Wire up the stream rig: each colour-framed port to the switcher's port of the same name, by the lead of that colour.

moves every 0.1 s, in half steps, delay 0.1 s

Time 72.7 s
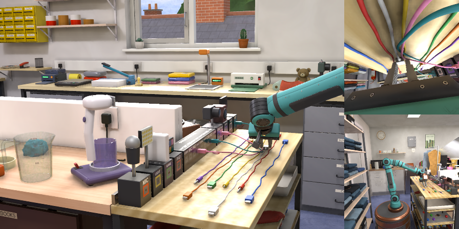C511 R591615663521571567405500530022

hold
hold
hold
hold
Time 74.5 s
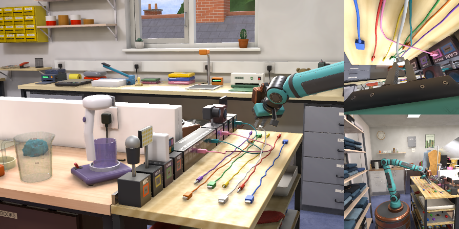C511 R587599684479572566405500470018

R486492574504448501500
R485494573502450501500
R485498570502450501500
R484498571502448501500
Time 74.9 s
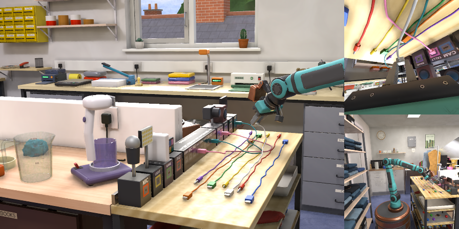C511 R585598695461571559417500445018

R485500574502446501500
R481502576502446501500
R478508579501444501500
R469518574501448502500
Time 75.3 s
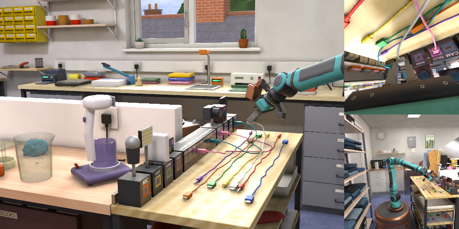C511 R582599706447571546434500425018

R462528569501456502500
R458536553501466502500
R460538539
R467532523501488502500
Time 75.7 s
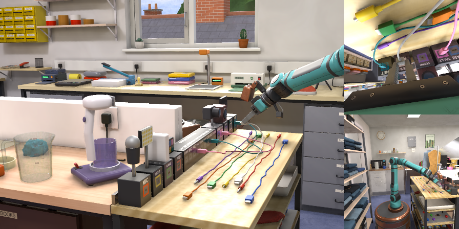C511 R577603718437571532455500411018

R476522514
R485512507
R493506503500498500500
hold
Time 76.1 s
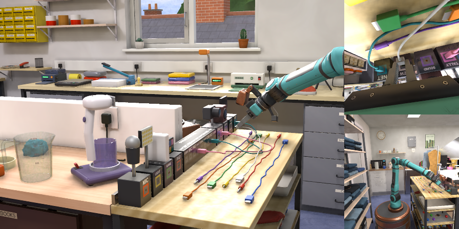C511 R573607721435571529460500409018

hold
R501498497
hold
hold
hold
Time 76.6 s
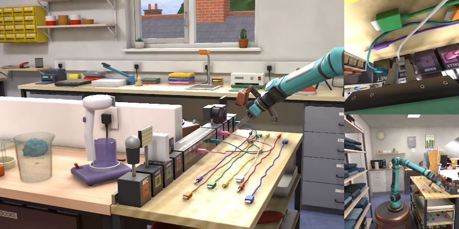C511 R572608721435571528460500408018

R492492501
R486488502
R482488504
R484492503
R488494503
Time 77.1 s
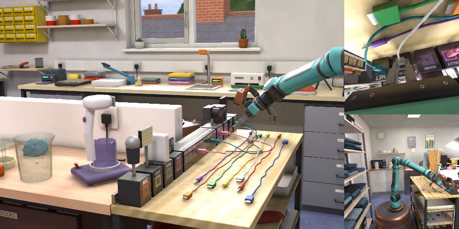C511 R570607722435571528460500408018

R488496503
R485496505501500502500
R481498506
R477498508503500503500
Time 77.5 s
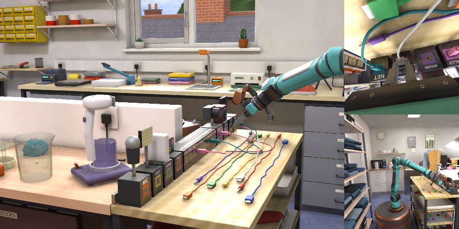C511 R569606723435571528460500408018

R475498509
R475498509
hold
R494498501501500502500
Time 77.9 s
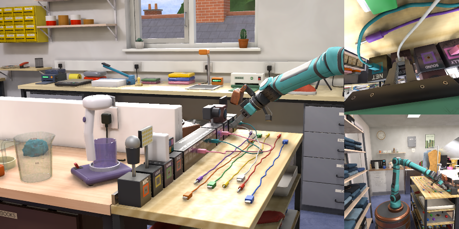C511 R567606723435571528460500408018

R504498498
R506498498501500502500
hold
hold
